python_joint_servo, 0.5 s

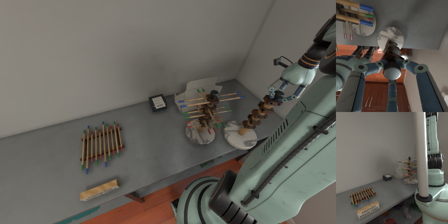R joints 63 13 94 5 71 54, 231 -414 392, 2 0 -100, -48 -88 -1, 20, tips 0 -19 145, 15 11 146, -13 9 145. Torso joints 319. Base. Head -22 50. Camera 41 178 767, 59 -24 -77, -38 -93 0
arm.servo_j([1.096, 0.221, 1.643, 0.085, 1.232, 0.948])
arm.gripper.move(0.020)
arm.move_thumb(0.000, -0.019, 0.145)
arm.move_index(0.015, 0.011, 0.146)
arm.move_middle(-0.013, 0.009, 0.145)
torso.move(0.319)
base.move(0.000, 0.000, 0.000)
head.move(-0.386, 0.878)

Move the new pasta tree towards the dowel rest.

arm.servo_j([1.104, 0.212, 1.632, 0.095, 1.254, 0.939])
arm.gripper.move(0.005)
arm.move_thumb(0.000, 0.007, 0.129)
arm.move_index(-0.017, -0.010, 0.119)
arm.move_middle(0.018, -0.010, 0.118)
base.move(-0.005, 0.016, -0.003)
